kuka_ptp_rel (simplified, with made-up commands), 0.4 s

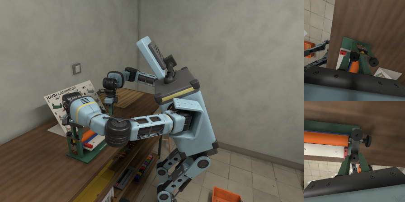R joints 126 17 -90 95 -80 92 82, 474 -26 158, 0 0 -100, -7 -100 0, 26. L joints 121 37 -85 78 92 -99 -67, 591 252 158, 0 0 -100, 95 -30 0, 26. Torso joints 417. Base. Camera 226 1009 719, -2 -91 -41, -100 0 5

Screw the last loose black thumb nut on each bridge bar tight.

R: PTP_REL {A1 1.17, A2 -0.03, A3 -0.65, A4 0.00, A5 0.91, A6 -0.46, A7 22.03}
R: GRIP(0.0)
L: PTP_REL {A1 0.99, A2 0.14, A3 -0.70, A4 0.41, A5 0.62, A6 0.13, A7 -21.56}
L: GRIP(0.0)
SET_torso({t1 -2.5})
